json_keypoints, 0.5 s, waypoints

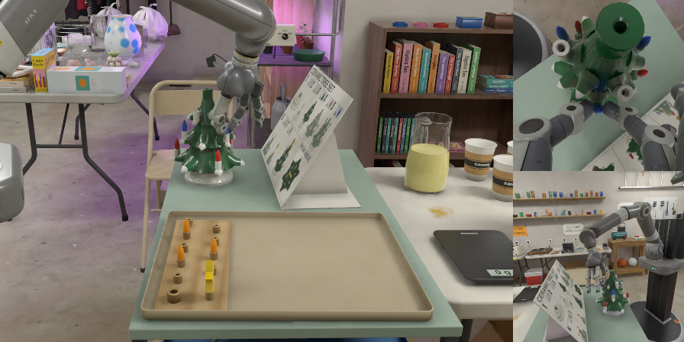R 650 123 156, -13 32 -94, 85 52 6, 10, tips 0 -19 176, 30 99 175, 0 15 178, -30 98 176. Base. Camera 193 -1164 555, 36 86 -36, 93 -38 2
{"arm": {"points": [665.4, 85.1, 268.7, 637.0, 115.2, 155.1, 662.9, 131.0, 156.8], "thumb": [0.0, -18.6, 175.8], "index": [30.3, 98.6, 175.1], "middle": [0.0, 15.2, 178.4], "ring": [-30.3, 97.8, 175.7]}, "base": [0.0, 0.0, 0.000]}

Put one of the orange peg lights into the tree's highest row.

{"arm": {"points": [669.5, 76.6, 285.6, 634.5, 102.7, 171.6, 673.7, 126.5, 174.2], "thumb": [0.0, -25.1, 175.7], "index": [30.3, 119.3, 161.7], "middle": [0.0, 23.8, 178.3], "ring": [-30.3, 114.2, 166.1]}}
